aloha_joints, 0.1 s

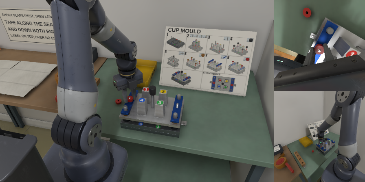R joints 9 20 114 1 45 127, 374 -47 103, 0 1 -100, 69 -73 -1, 27. Torso joints 526. Base. Camera -297 -297 681, 76 24 -61, 27 -96 -5
[0.158, 0.355, 1.993, 0.014, 0.793, 2.218, 0.25, 0.526, 0.000, 0.000, 0.000]

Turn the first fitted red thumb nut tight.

[0.160, 0.354, 1.992, 0.012, 0.793, 2.578, 0.17, 0.526, 0.000, 0.000, 0.000]
